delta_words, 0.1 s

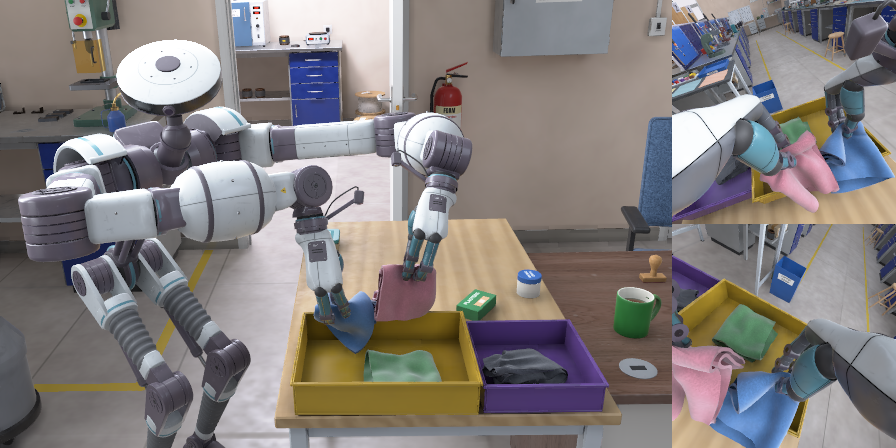R -19 641 1149, 15 96 26, -1 26 -97, 2, tips 20 40 154, 36 60 154, 6 65 156. L 132 576 1188, -28 96 0, 1 0 100, 4, tips 26 -40 155, 29 -65 156, 6 -63 153. Base. Camera 757, -1 37 93, 100 3 0

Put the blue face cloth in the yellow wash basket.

R down 5 near 12 tipleft 1 close 2t505533488i493485493m500488494 L down 2 near 7 tipaway 0 close 4t499464486i499523490m501506497 B500500500
